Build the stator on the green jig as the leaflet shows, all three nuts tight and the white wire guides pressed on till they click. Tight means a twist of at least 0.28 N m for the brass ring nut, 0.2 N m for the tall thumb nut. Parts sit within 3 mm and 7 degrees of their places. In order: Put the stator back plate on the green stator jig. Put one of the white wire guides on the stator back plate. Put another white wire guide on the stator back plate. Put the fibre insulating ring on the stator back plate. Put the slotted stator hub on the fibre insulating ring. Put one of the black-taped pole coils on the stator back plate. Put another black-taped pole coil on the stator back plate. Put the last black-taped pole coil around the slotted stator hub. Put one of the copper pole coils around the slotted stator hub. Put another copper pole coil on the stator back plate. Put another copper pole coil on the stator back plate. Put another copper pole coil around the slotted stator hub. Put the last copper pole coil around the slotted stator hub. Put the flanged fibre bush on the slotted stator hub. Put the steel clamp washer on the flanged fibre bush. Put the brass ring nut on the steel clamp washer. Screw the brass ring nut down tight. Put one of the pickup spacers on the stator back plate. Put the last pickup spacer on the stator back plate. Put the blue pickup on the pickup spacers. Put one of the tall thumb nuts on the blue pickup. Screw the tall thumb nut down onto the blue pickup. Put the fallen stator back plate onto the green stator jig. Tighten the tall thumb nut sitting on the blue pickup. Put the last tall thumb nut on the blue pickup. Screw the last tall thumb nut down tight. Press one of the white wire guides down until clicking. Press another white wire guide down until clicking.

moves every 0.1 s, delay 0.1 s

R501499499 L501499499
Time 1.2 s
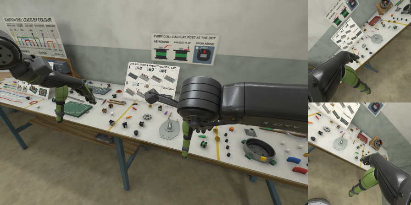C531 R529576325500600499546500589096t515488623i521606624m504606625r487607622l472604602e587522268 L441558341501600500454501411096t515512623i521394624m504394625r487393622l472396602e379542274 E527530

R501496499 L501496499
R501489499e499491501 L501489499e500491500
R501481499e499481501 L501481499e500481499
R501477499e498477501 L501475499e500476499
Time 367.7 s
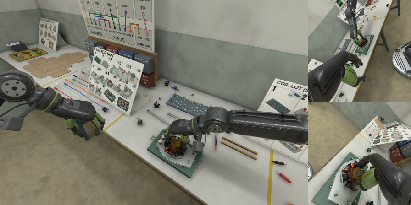C541 R525627330500600500415500553045t515516624i524577625m506577625r490540566l479539559e611557285 L448592320500600500404500474033t515477624i524430625m506429625r490460566l478461559e372553264 E506541

R501499499500503500500t500499500i500495500m500495500
R501499499500505500500i500495500m500495500
R500499498500510500500t500499500i501500500m500499500
R501499498500514500500t501513498i499495499m500495498r500500498l500500499
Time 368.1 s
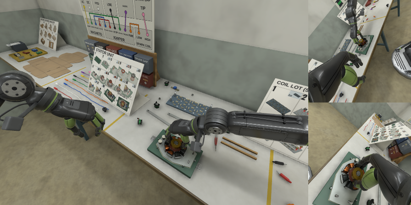C541 R525627330500600500419500559040t515517624i524572626m506572626r490540566l479539559e611558285 L448592320500600500404500474033t515477624i524430625m506429625r490460566l478461559e372553264 E506541

R502499498500515500500t502525494i498489497m499490496r500500497l500500497
R501499499500515500500t503528493i498487497m499487496r500500497
R501499499500515500500t504527492i498486496m499486495r500500497l501500498
R501499500500512500500t506530492i498484496m500485495r500500497l501501498
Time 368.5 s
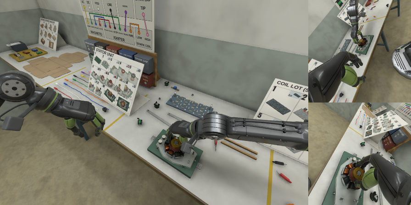C541 R525627330500600500435500576036t512521624i524571625m506572625r490540563l479539556e611561285 L448592320500600500404500474033t515477624i524430625m506429625r490460566l478461559e372553264 E506541

R501499500t508529491i498485496r500500497l500500498
Rt510530491r500500497l500500498
Rr500500497l500500498
hold
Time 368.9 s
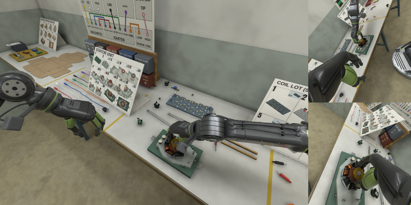C541 R525627330500600500440500580035t510521624i525570625m507572625r491540560l479540554e611562285 L448592320500600500404500474033t515477624i524430625m506429625r490460566l478461559e372553264 E506541

R501499499501505500500t511530491r500501498l500501498e498498502
R501499500500511500500
R501499500500515500500
R501499499500516501500t512530490r499501499l500501499
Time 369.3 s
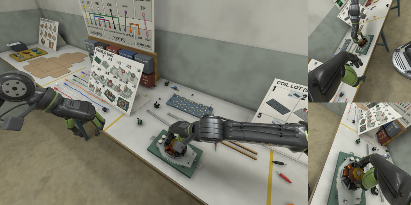C541 R525627330500600500449500586035t510521624i525570625m507572625r491541557l479541552e610562286 L448592320500600500404500474033t515477624i524430625m506429625r490460566l478461559e372553264 E506541

R501499499500516501500
R501499499500516500500t515530490r499501499
R501499499500513500500
R499499499500507500500t516530491i496484496m499486495r500502499
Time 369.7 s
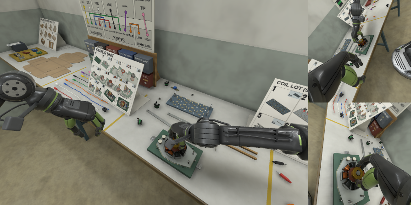C541 R525627330500600500469500595034t509522623i526571625m506571625r490542556l478542551e607565287 L448592320500600500404500474033t515477624i524430625m506429625r490460566l478461559e371553264 E506541

hold
Rt518530490
hold
Rt510531490m500487495
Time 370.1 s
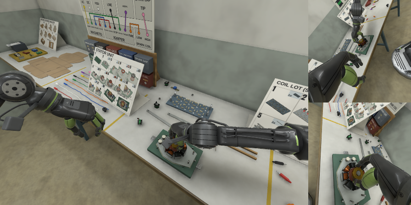C541 R525627330500600500472500596035t517521624i525571625m505571625r490543556l478542551e606566288 L448592320500600500404500474033t515477624i524430625m506429625r490460566l478461559e372553264 E506541

Rt506524494i497488497m500490497
R501499499500500500500t502508499i499496499m500496499
R501499499500496500500t500499500i500501500m500501500
R501499499500479500500t500497500i500503500m500503500
R501499498500463499500t500496500i500505500m500505500e514482491
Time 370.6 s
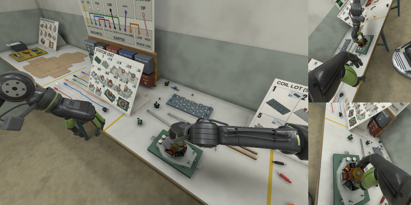C541 R525627330500600500465500594038t517519624i525572625m505572625r490543556l478542551e607566287 L448592320500600500404500474033t515477624i524430625m506429625r490460566l478461559e372553264 E506541

R501499498501461500500t499493500i500508500m501508500r500498504l500498504e508474496
R500498499501465501500t498496500i499505500m501506500r500499503l500499503
R500498500500471500500t498499500m501503500r500498506l501498506
R500498500500483500500t499501500r500499504
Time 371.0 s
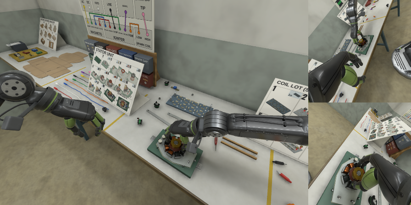C541 R525626330501600500421501561052t516513624i524579625m506580625r490542559l478540554e611556286 L448591320500600500404500474033t515477624i524430625m506429625r490460566l478461559e372553264 E506541

R501499499500494501500m500499500r500500504l500500503
Rr500500502l500500502
R501499499r500500502l500500502
Rt500505500i500495500m500495500r500499502
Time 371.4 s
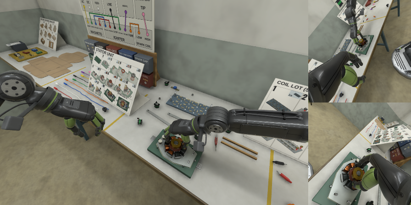C541 R525626330500600500415500552050t515514624i524579625m506579625r490541564l478539558e611554286 L448591320500600500404500474033t515477624i524430625m506429625r490460566l478461559e372553264 E506541

R501499499501501500500
R501499499501502500500t500505500i500495500m500495500
R501499499500503500500t500504500i500496500m500495500
R501499499500504500500t500499500i500496500m500495500
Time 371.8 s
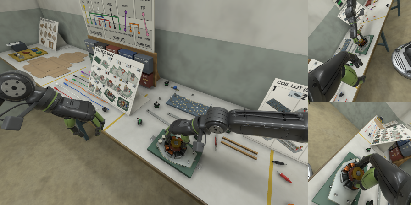C541 R525626330500600500416500554040t515518624i524574625m506574625r490540566l478539559e611554286 L448591320500600500404500474033t515477624i524430625m506429625r490460566l478461559e372553264 E506541

R501499498500508500500i500499500m500501500
R501500498499512500500t501512498i499496499m500495498r500500499l501500499
R501500498500515500500t502525494i499489497m500489496r500500497l501500497
R501499499500515500500t503532490i498484496m499484494
